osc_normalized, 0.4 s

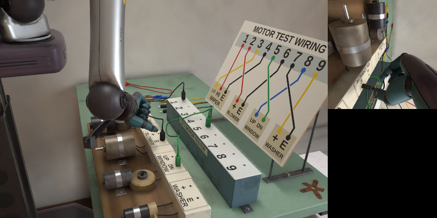R 345 -263 109, 75 11 -66, -14 99 0, 9, tips 16 29 125, 15 64 125, 6 44 74, -10 40 66, -22 39 60. Base. Camera 148 -930 489, 30 85 -43, 94 -33 0

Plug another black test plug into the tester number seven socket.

[-0.071, 0.257, 0.485, -0.021, 0.340, -0.203, 0.81, 0.000, 0.000, 0.000, 0.000, 0.000, 0.000, 0.000, 0.000, 0.000, 0.000, 0.000, 0.000, 0.000, 0.000, 0.000, 0.000, 0.000, 0.000]
